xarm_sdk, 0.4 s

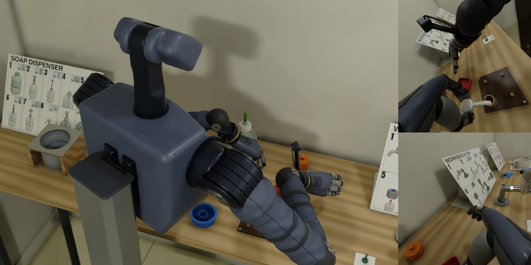R 592 -172 976, 59 39 -71, 56 -83 0, 96, tips 16 -23 117, 21 117 117, 4 117 119, -13 118 115, -28 113 96. L 445 -3 1007, 0 0 -100, -61 79 0, 25, tips 15 -25 124, 24 -65 126, 7 -66 125, -10 -43 56, -22 -41 51. Base. Camera -577 -716 2201, 57 52 -64, 67 -74 -1
right.set_servo_cartesian([591.9, -172.0, 976.3, 179.9, -45.0, 34.0])
right.set_gripper_position(850)
right.move_thumb(15.5, -23.5, 116.5)
right.move_index(21.4, 117.3, 117.1)
right.move_middle(3.6, 117.2, 118.7)
right.move_ring(-12.8, 117.7, 115.2)
right.move_little(-27.9, 112.6, 96.3)
left.set_servo_cartesian([445.2, -2.8, 1006.9, -179.9, -0.1, -142.1])
left.set_gripper_position(223)
left.move_thumb(15.3, -25.2, 124.4)
left.move_index(23.8, -64.8, 125.7)
left.move_middle(6.6, -66.1, 125.0)
left.move_ring(-10.0, -43.2, 55.6)
left.move_little(-21.8, -41.4, 51.0)
base.move(0.0, 0.0, 0.0)

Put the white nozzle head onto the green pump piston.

right.set_servo_cartesian([591.7, -172.3, 976.4, 179.9, -45.0, 34.0])
right.set_gripper_position(849)
right.move_thumb(15.4, -23.7, 116.4)
right.move_middle(3.6, 117.2, 118.6)
right.move_ring(-12.7, 117.8, 115.1)
right.move_little(-28.4, 114.8, 94.3)
left.set_servo_cartesian([509.7, 54.1, 1057.2, -180.0, -0.1, -144.9])
left.set_gripper_position(95)
left.move_thumb(16.3, -38.0, 121.5)
left.move_index(22.7, -58.3, 123.9)
left.move_middle(6.4, -60.2, 123.0)
left.move_ring(-10.1, -43.5, 55.3)
left.move_little(-21.2, -40.7, 51.3)
base.move(0.2, 0.0, 0.0)
